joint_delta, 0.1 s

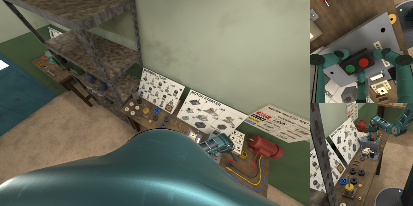R joints 60 15 78 -18 -57 -152, 278 -406 96, 0 0 -100, -11 99 0, 57, tips 0 -37 152, 31 18 153, -31 18 153. Torso joints 813. Base. Camera 97 11 912, 51 9 -85, 17 -99 0

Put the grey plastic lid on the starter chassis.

R500500500500500500490t500504501i495497500m504497500 B500500500
